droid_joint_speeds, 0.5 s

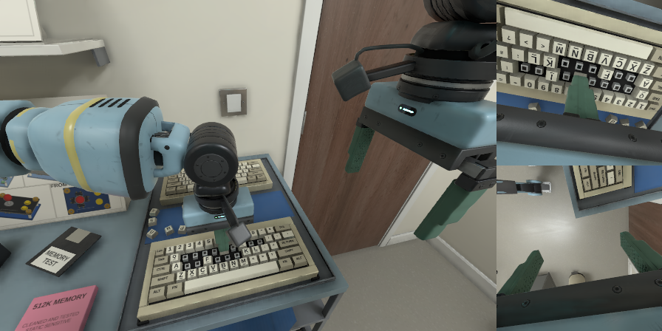R joints 154 42 -94 112 -55 99 -31, 389 -175 230, -1 0 -100, 97 22 -1, 110. L joints 135 22 -103 108 105 -80 96, 432 50 51, 0 0 -100, -23 97 0, 0. Torso joints 412. Camera 199 0 400, 82 0 -57, 0 -100 0

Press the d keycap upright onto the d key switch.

[0.00, 0.00, 0.00, 0.00, 0.00, 0.00, 0.00, 0.00, -0.03, 0.18, -0.04, -0.29, -0.01, -0.09, -0.24, 0.77, 0.000]
